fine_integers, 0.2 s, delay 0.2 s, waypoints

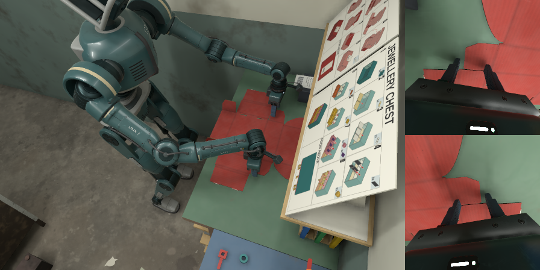R 583 -121 24, 4 8 -100, 4 -100 -8, 56. L 594 193 23, 2 -10 -99, -10 -99 10, 56. Base. Camera 676 -691 1041, -28 52 -81, 93 34 -11
58305,-12058,2375,-30586,-662,-678,5630,59371,19332,2265,30397,-1512,425,5577,0,0,0

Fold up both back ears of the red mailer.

58377,-12020,1109,-30606,-907,-102,5630,59474,19404,1166,30414,-1623,-59,5577,0,11,2
